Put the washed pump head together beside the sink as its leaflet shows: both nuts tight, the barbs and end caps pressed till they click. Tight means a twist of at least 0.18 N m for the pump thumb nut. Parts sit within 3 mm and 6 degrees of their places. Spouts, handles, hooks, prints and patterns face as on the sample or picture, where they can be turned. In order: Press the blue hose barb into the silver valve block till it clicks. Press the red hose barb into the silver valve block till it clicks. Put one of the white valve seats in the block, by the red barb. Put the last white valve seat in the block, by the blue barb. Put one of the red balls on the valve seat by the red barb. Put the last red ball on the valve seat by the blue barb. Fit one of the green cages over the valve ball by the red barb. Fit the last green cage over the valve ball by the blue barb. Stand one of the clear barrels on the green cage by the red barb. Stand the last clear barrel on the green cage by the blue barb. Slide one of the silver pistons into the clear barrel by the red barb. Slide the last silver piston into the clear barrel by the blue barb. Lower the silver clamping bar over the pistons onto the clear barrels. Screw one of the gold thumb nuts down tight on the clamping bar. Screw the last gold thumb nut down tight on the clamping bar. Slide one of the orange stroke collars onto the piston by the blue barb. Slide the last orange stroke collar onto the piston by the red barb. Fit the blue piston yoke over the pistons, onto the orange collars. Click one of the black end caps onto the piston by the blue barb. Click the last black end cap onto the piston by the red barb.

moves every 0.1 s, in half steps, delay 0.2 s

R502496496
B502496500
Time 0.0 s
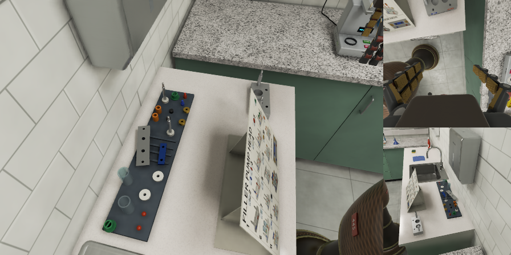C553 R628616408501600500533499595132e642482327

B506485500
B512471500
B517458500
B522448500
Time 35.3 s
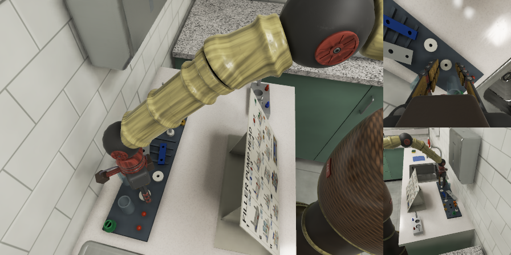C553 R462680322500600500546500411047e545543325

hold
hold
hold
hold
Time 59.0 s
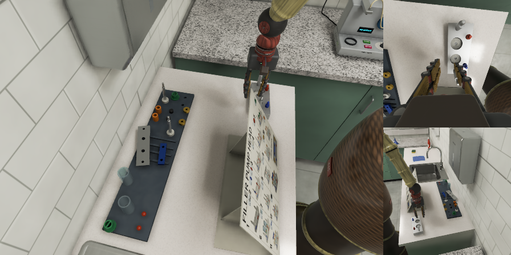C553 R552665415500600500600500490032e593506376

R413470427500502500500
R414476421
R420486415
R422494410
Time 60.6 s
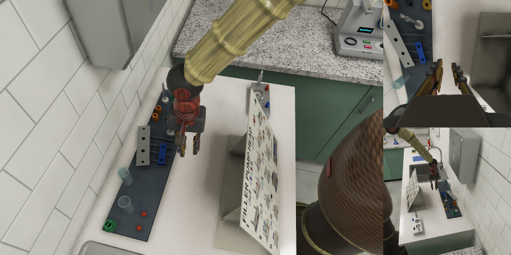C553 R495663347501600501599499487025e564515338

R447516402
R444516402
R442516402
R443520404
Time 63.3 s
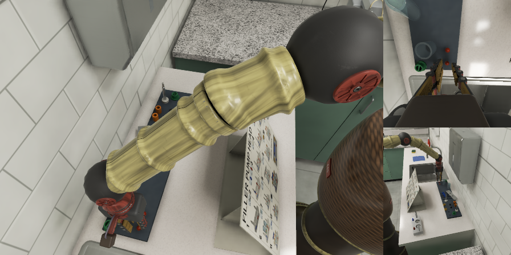C553 R460678297500600500599500485025e544545311

R504516502
R504510502
hold
hold
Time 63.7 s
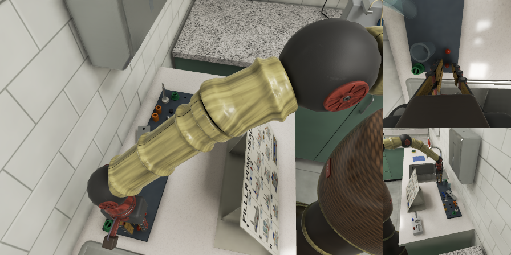C553 R460683297500600500599500485025e543549311

R503496499499500502485
hold
R504496502
hold
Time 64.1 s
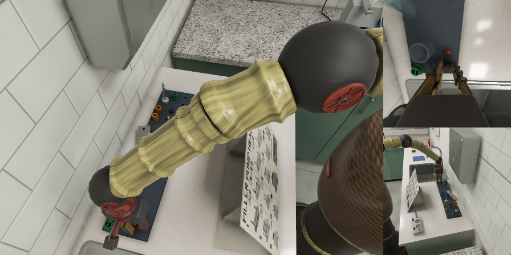C553 R460684297500600500599500485025e543549311

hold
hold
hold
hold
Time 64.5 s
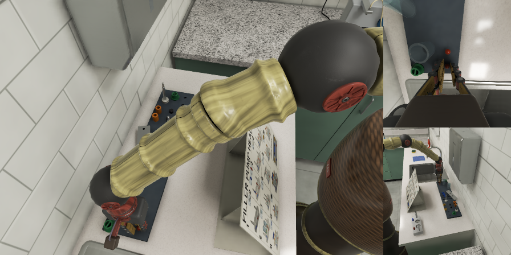C553 R460684297500600500599500485014e543549311

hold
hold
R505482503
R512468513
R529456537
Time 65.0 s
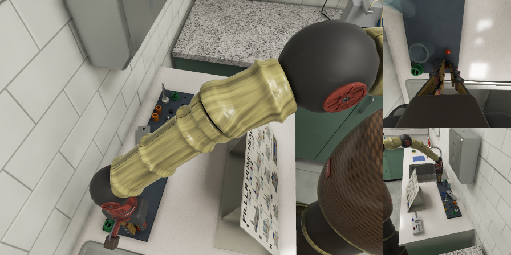C553 R460683297500600500599500485013e543549311

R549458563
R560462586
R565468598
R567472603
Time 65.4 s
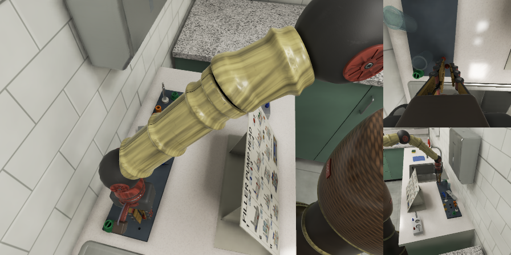C553 R466676306499600500599501485014e547540315

R563474601
R563476601
R565476602
R567474603
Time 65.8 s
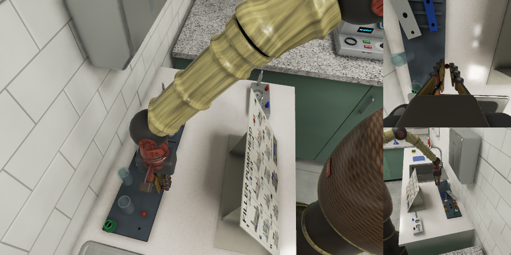C553 R478671326499600499599501485013e553528326

R567474603
R567476603
R564478604
R564478604
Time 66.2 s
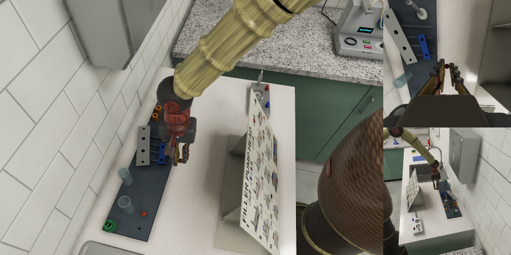C553 R491667347499600499599501485013e560519337

R565478602
R567476603
R568478601
R570480602
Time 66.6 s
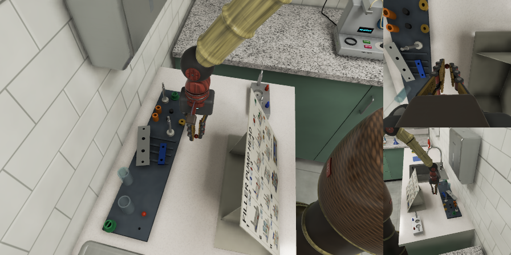C553 R503663368499600499599501485013e568513348

R570482600
R574484598
R578486595
R582492590
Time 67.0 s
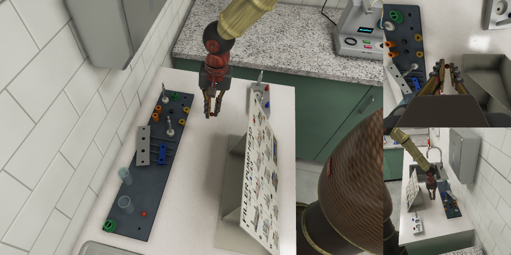C553 R517660388499600499599501485013e577509359

R586496588
R590506583
R593514578
R594526572
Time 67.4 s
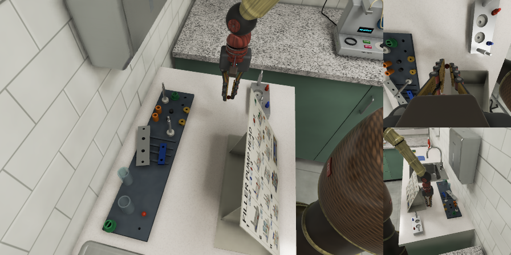C553 R533659406499600499599501485013e586507369

R592534566
R590542561
R584544556
R570544544
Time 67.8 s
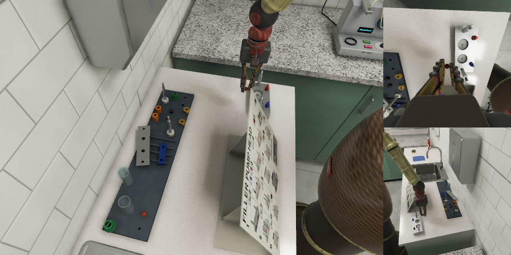C553 R551665421499600499599501485013e594508379

R552540531
R532532516
R517522506
R506510501
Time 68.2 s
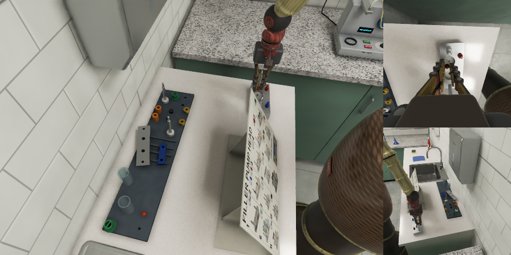C553 R564674430499600499599500485013e598514388

hold
hold
hold
hold
hold
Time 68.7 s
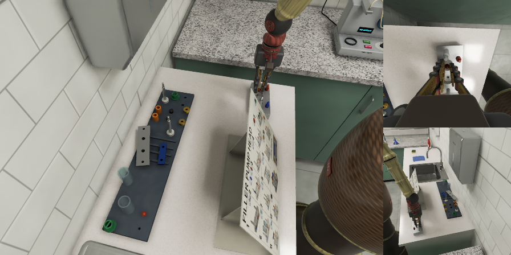C553 R566676431500600500599500485013e598516390

R500498496
hold
R501498494
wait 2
R501496498
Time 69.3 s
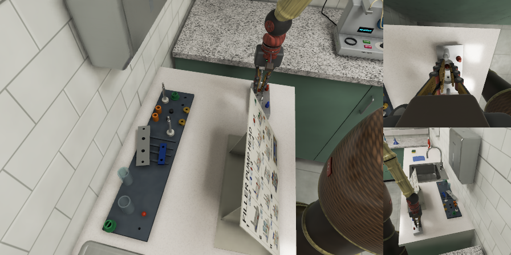C553 R565676430500600500599500485013e598516390

hold
R499500497
R497504496
R500508496
R501506498
R502506496
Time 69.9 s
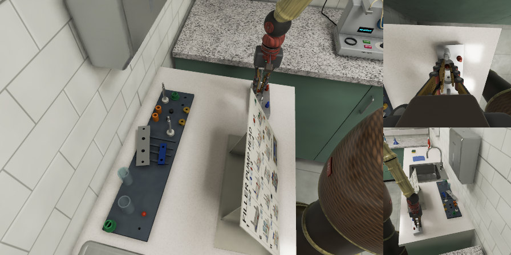C553 R565677430500600500599500485013e598516390

R501504498
hold
hold
hold
